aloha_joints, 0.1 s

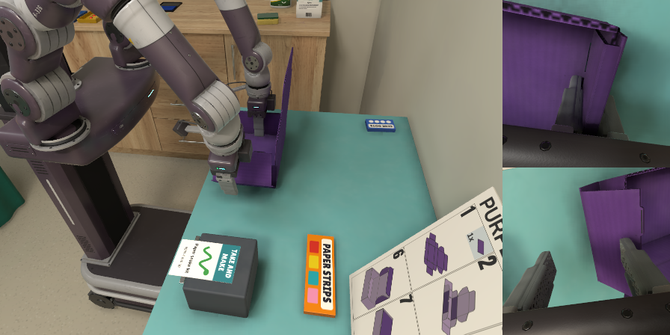R joints 11 30 14 97 27 48 -32, 460 -192 112, -2 35 -94, -2 94 35, 74. L joints -12 41 13 100 1 26 13, 456 106 15, 1 -1 -100, -3 100 -1, 13. Torso joints 605. Base. Camera 630 -709 599, -19 73 -66, 98 21 -4
[-0.202, 0.712, 0.220, 1.752, 0.009, 0.448, 0.223, 0.14, 0.196, 0.515, 0.245, 1.690, 0.470, 0.836, -0.559, 0.78, 0.605, 0.000, 0.000, 0.000]

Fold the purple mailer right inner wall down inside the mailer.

[-0.205, 0.733, 0.226, 1.742, 0.002, 0.440, 0.232, 0.09, 0.184, 0.536, 0.278, 1.691, 0.614, 0.842, -0.667, 0.86, 0.604, 0.000, 0.000, 0.000]
